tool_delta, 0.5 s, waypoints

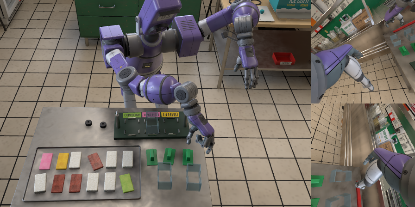R 192 990 780, -18 94 -28, 84 0 -55, 45, tips 15 5 125, 15 87 125, 6 43 74, -10 40 65. L 391 887 1070, 0 100 0, -27 0 96, 96, tips 15 12 123, 21 -106 124, 4 -106 125, -13 -107 122. Base. Camera 2019, 2 70 71, 100 -3 0

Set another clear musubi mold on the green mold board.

R542499617480499444501t500500500i500500500m500500500r500500499 L500500500 B500500500
